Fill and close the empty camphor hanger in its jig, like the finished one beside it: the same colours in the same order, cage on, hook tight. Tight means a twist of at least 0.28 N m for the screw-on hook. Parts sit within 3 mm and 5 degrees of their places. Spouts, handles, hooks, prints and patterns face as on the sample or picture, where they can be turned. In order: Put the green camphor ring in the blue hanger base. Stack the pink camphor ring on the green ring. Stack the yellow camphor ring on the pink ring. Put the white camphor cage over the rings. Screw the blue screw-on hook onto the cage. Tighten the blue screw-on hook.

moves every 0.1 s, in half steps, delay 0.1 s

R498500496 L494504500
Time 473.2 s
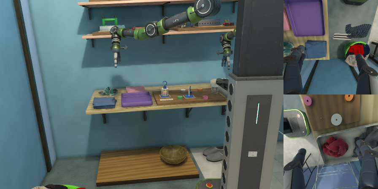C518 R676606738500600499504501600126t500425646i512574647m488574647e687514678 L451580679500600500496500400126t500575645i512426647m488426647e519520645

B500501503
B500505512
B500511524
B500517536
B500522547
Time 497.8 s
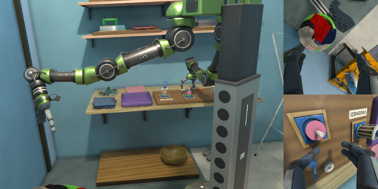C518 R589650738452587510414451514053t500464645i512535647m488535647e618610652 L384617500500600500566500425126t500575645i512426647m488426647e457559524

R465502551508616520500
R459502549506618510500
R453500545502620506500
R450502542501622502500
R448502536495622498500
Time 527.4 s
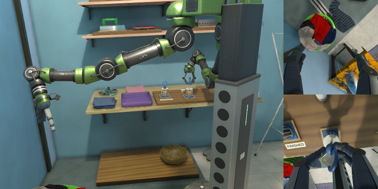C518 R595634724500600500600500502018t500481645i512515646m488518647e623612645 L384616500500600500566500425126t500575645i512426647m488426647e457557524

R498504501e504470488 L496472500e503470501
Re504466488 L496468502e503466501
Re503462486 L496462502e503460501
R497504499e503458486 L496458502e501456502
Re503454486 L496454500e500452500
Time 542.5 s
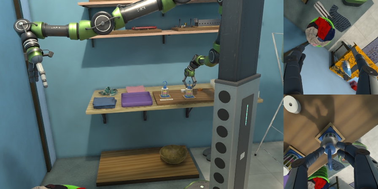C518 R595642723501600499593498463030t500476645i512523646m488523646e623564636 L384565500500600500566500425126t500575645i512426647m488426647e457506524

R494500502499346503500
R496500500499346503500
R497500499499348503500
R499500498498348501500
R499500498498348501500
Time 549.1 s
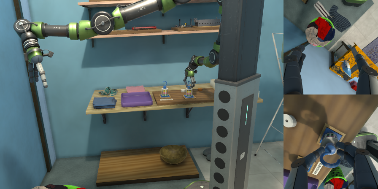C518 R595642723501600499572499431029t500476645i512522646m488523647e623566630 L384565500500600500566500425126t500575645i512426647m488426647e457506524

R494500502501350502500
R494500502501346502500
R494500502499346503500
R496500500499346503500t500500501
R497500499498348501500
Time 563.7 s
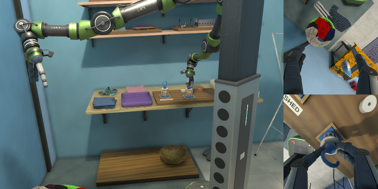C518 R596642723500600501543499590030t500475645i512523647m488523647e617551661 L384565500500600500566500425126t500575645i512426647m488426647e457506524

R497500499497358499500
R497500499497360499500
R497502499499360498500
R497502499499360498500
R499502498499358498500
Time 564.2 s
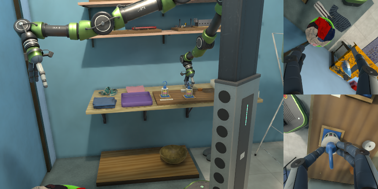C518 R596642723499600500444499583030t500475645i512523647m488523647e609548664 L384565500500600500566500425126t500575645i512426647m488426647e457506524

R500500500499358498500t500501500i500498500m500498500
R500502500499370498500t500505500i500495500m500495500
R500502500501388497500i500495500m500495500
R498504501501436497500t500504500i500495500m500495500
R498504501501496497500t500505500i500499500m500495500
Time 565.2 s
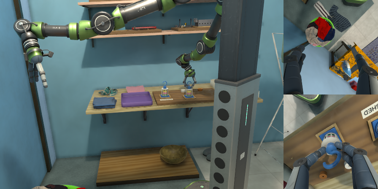C518 R596642724500600501414499550019t500481644i512518646m488517646e608551660 L384565500500600500566500425126t500575645i512426647m488426647e457506524

R500500496498636501500
R498500496498636501500
R498502496498638501500
R498502496498638501500
R497502497498638501500
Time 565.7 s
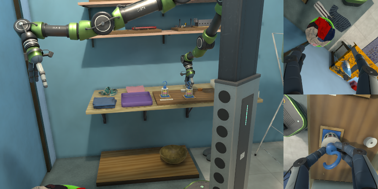C518 R596642723500600501487499599018t500481644i512517646m488517646e613547666 L384565500500600500566500425126t500575645i512426647m488426647e457506524

R497502497498636501500
R496502500498636501500
R495502498498636501500
R495502498499638503500
R496502500499626503500
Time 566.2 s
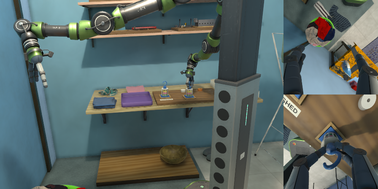C518 R595643723501600500570499571018t500481644i512517646m488517646e620556655 L384565500500600500566500425126t500575645i512426647m488426647e457506524

R494500500501612502500
R494500502501580502500
R494502502501548502500
R496502502
hold
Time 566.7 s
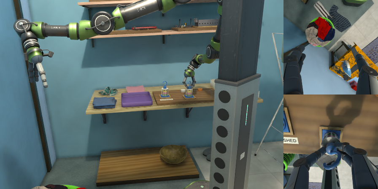C518 R595642723500600499598500519018t500481644i512517646m488517646e623561645 L384565500500600500566500425126t500575645i512426647m488426647e457506524

hold
hold
R497502499500534500500t500512496i500490497m500490497
R498504501500566500500t500522490i500482493m500482493
R498504501500588500500t500530484i500475489m500476489
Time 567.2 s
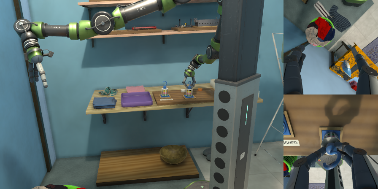C518 R595643723500600500599500510018t500482644i512517646m488516646e623562643 L384565500500600500566500425126t500575645i512426647m488426647e457506524

R496504502500590500500t500530483i500475488
R496504500500580500500m500476489
R496504500501570502500
R497504499503556501500t500529484
R497504499501544502500
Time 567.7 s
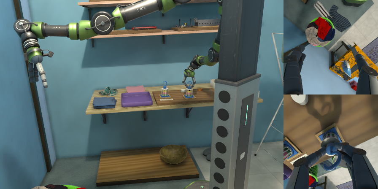C518 R595643724500600499592499461015t500483644i512516646m488516646e623565635 L384565500500600500566500425126t500575645i512426647m488426647e457506524

R497504499500528500500
R497504499500516500500
hold
hold
hold
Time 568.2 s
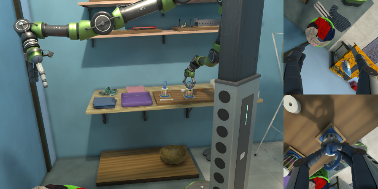C518 R595643723500600500583500445015t500483644i512516646m488516646e623566632 L384565500500600500566500425126t500575645i512426647m488426647e457506524

Rt500523489i500482492m500481492
Rt500508497i500493498m500493498
Rt500499500i500501500m500501500
Rt500498500i500502500m500502500
Rt500498500i500503500m500503500
Rt500497500i500504500m500504500
R496502502500502500500t500489500i500513500m500512500
Rt500487501i500511501
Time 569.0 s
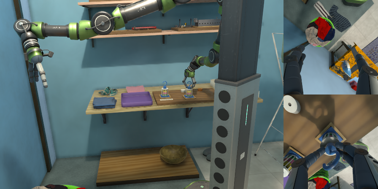C518 R595643723500600500583500444026t500477644i512521646m488520646e623566632 L384565500500600500566500425126t500575645i512426647m488426647e457506524

Rt500493501
R498502501m500503501
R498500501t500496500i500505500m500506500
R498490501t500488500i500513500m500513500
R498474501m500512500
R498450501
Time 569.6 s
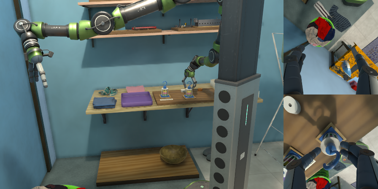C518 R595643724500600500582500443054t500463645i512535647m488535646e623566631 L384565500500600500566500425126t500575645i512426647m488426647e457506524

R497428499
R497414499
R498410494
R503420481
R507434465
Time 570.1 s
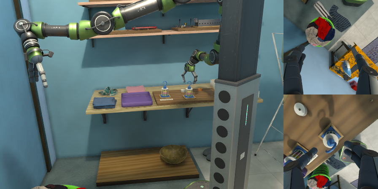C518 R595628723500600500582500443069t500456645i512543647m488542646e624567628 L384565500500600500566500425126t500575645i512426647m488426647e457506524

R512456450
R515472442
R513486447
R509494459
R505500474
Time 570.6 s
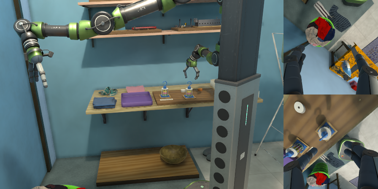C518 R598619714500600500582500443069t500456645i512543647m488542646e626568618 L384565500500600500566500425126t500575645i512426647m488426647e457506524

hold
hold
R497502499
hold
hold
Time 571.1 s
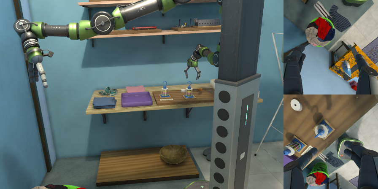C518 R599619711500600500582500443069t500456645i512543647m488542646e626568617 L384565500500600500566500425126t500575645i512426647m488426647e457506524

hold
hold
hold
hold
hold
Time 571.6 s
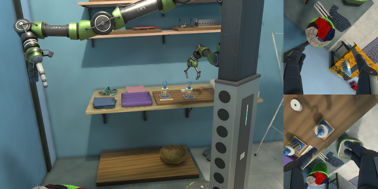C518 R599619711500600500582500443069t500456645i512543647m488542646e626568617 L384565500500600500566500425126t500575645i512426647m488426647e457506524

done
